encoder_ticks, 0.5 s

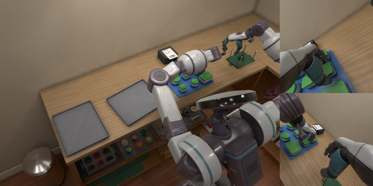R joints 146 96 -84 106 99 -78 -4, 589 -590 191, 0 0 -100, 96 29 0, 53, tips 21 21 153, 34 95 155, 9 95 154. L joints 135 -12 -92 81 63 -88 91, 674 -399 59, -1 0 -100, -100 7 1, 55, tips 21 -19 153, 34 -95 154, 9 -93 154. Torso joints 278. Base. Camera -148 640 1248, 55 -35 -76, -55 -84 -1
3705,3136,1092,3258,3172,1160,1997,53,21,21,153,34,95,155,9,95,154,3586,1906,1001,2973,2760,1052,3084,55,21,-19,153,34,-95,154,9,-93,154,278,0,0,2048

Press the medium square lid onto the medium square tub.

3707,3137,1086,3259,3171,1163,1997,54,21,21,153,34,94,155,9,95,154,3641,1920,1052,2970,2810,1018,3049,59,21,-18,153,33,-97,154,9,-97,154,281,0,0,2048
